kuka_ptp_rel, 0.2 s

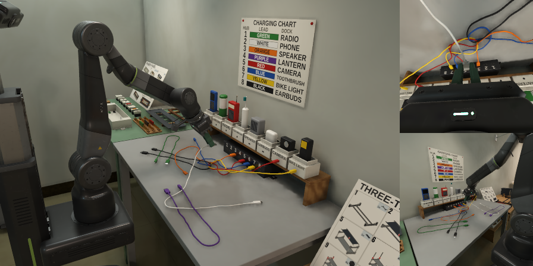R joints -8 14 107 -13 30 21, 523 -27 124, 50 -4 -87, 8 100 0, 15. Torso joints 325. Base. Camera -68 -1038 610, 44 82 -36, 88 -47 1

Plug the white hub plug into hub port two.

PTP_REL {A1 -4.43, A2 3.00, A3 -2.24, A4 -2.08, A5 -0.65, A6 3.40}
GRIP(0.0)
